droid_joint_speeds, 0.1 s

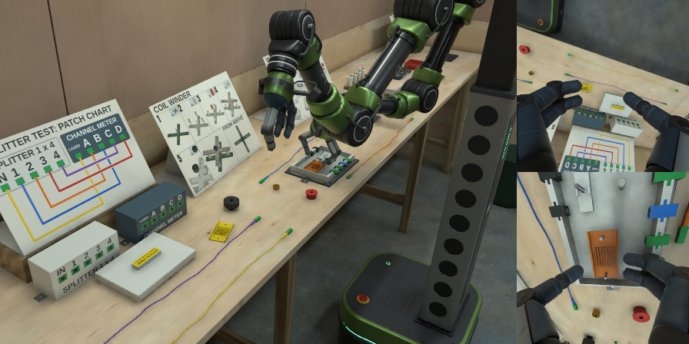R joints -73 20 83 -47 -86 -111, 340 262 49, 17 -1 -99, -99 0 -17, 51, tips 0 -34 132, 12 34 133, -12 34 133. L joints 76 41 106 -18 -109 -164, 188 769 341, 0 0 -100, -23 97 0, 54, tips 0 36 134, 12 -35 135, -12 -35 136. Torso joints 637. Base. Camera -313 1597 785, 49 -74 -47, -83 -56 2

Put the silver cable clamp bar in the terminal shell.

[0.00, 0.07, 0.24, 0.00, -0.21, -0.22, 0.59, 0.000, 0.000, 0.000, 0.000, 0.000, 0.000, 0.000, 0.000, 0.000, 0.00, 0.00, 0.00, 0.00, 0.00, 0.00, 0.57, 0.000, 0.000, 0.000, 0.000, 0.000, 0.000, 0.000, 0.000, 0.000, 0.000, 0.000, 0.000, 0.00]
